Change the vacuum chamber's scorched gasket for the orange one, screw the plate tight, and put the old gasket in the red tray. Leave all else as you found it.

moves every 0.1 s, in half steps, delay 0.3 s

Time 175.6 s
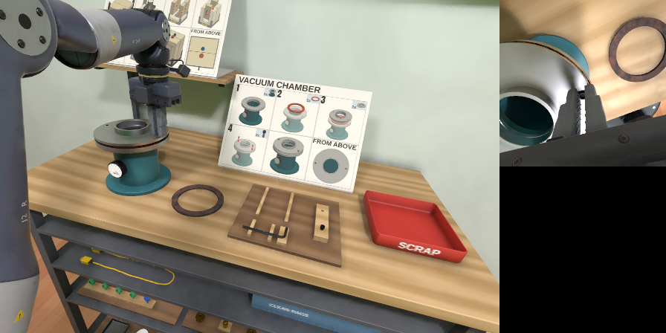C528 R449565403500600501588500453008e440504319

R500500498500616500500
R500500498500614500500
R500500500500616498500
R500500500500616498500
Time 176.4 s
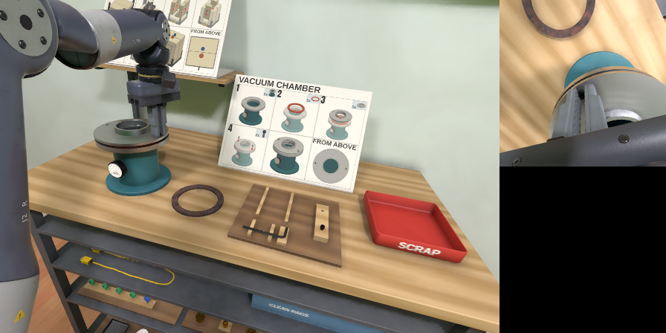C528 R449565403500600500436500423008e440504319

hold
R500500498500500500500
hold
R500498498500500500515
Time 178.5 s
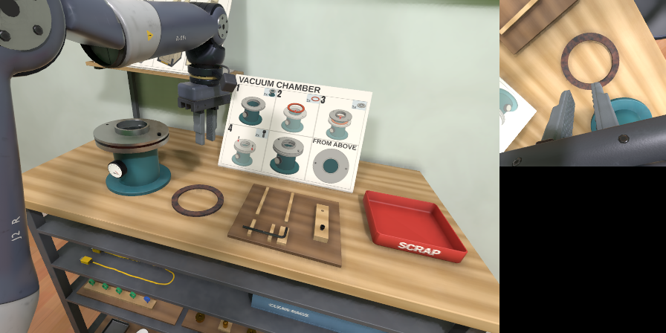C528 R484562387500600501447500415023e449501310

R611538456500448500500
R611536456500446498500
R611538458500446498500
R611538458500448500500
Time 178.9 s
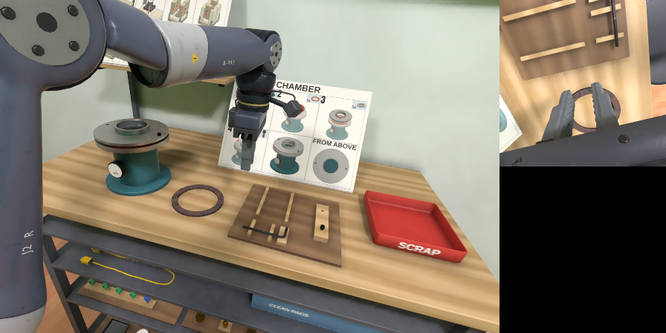C528 R508570377499600501484500401023e458503310

R609538459500448500500
R593540463500452498500
R570542471500458498500
R542540483500468498500
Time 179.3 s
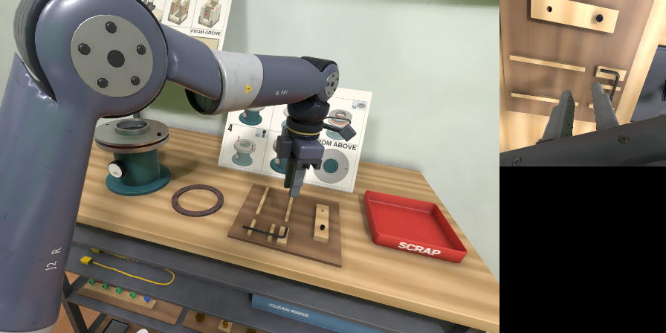C528 R533579368499600500525501403023e471509312

R517534495502478500500
R502520500
R498506498500498498500
hold
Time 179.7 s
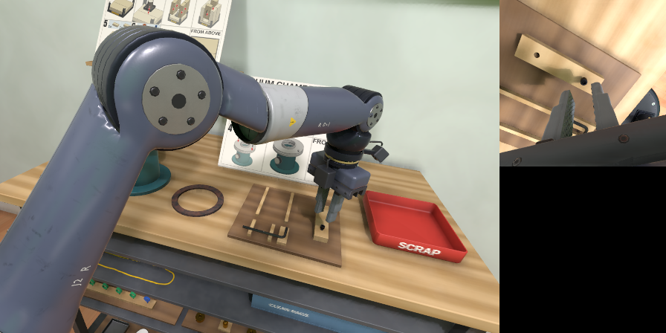C528 R550588361500600500554500416023e481515313

R498498500
R500498500500498500492
R498502500500486500500
R498506498500474500500
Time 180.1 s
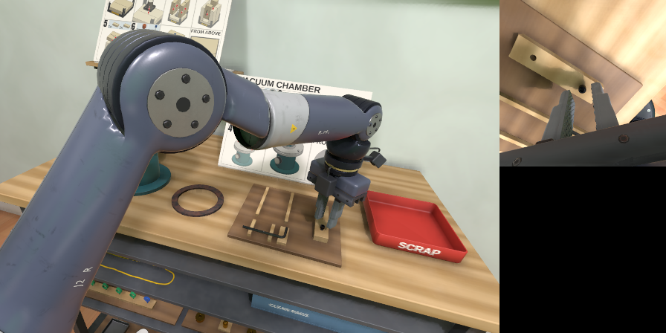C528 R550591361500600500557500418023e482515313

R498510498500466500500
R498512498500464500500
R498514500500474500500
R498514500500488500500
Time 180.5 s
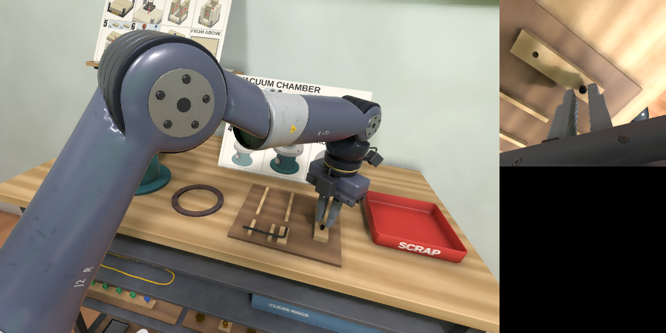C528 R550592361500600500566500424015e482515313

hold
hold
hold
hold
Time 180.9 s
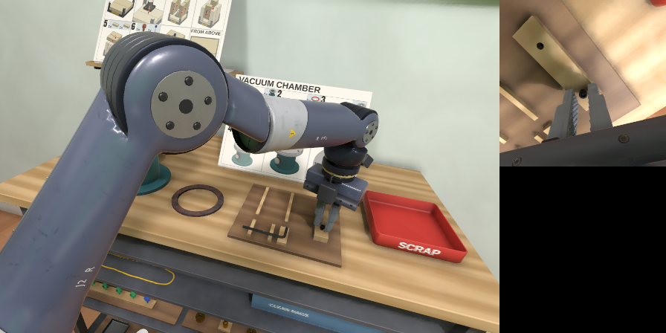C528 R550595361500600500579500438015e482516314

hold
R498500500
hold
hold
hold
R498498498500500500485
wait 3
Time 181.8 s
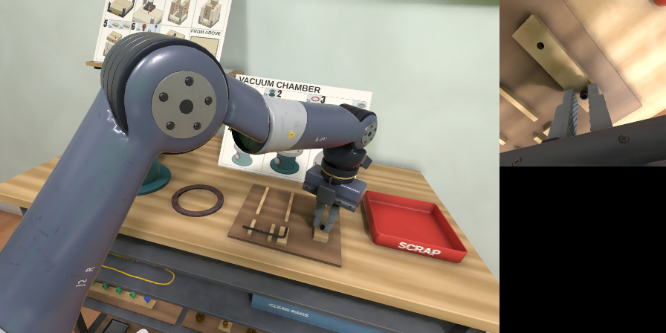C528 R549595361500600500579500438015e482516314

R500492500
R500478500
R498462498
R498448498
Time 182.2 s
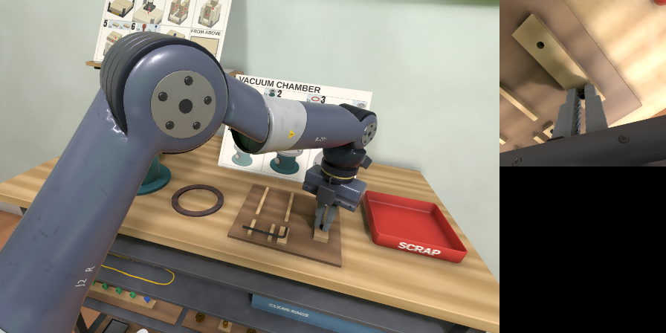C528 R549595361500600500579500438008e482516314

R478444503500486500500
R443448513500464500500
R410454522500444500500
R393462525500432502500
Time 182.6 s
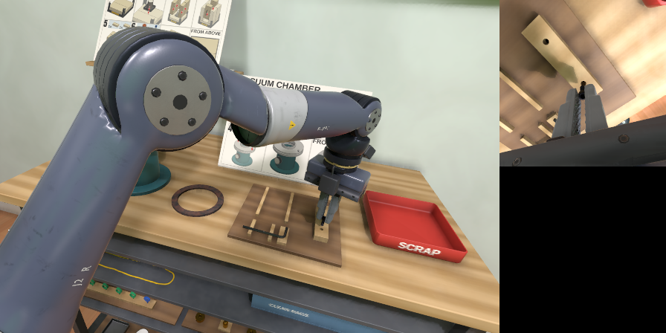C528 R549588361500600500579500438008e481515313

R385466526500426502500
R381466529500424502500
R381466529500424502500
R383466527498426502500
